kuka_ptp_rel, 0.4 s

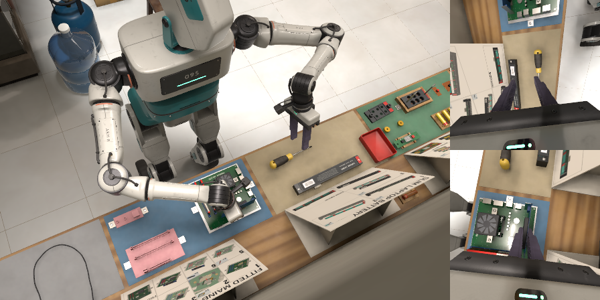R joints 78 20 -83 80 -91 73 -32, 512 5 67, 1 34 -94, 100 -1 0, 12. L joints 75 70 -62 130 -104 96 -28, 420 297 179, 34 5 -94, -94 -9 -34, 50. Torso joints 350. Base. Camera 770 -302 1335, -34 27 -90, 46 89 9

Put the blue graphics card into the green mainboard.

R: PTP_REL {A1 -1.08, A2 -0.52, A3 -0.47, A4 -1.27, A5 -0.51, A6 -0.99, A7 -0.86}
R: GRIP(0.0)
L: PTP_REL {A1 0.04, A2 -0.20, A3 -0.03, A4 -0.40, A5 0.03, A6 0.06, A7 -0.22}
SET_torso({t1 -0.9})
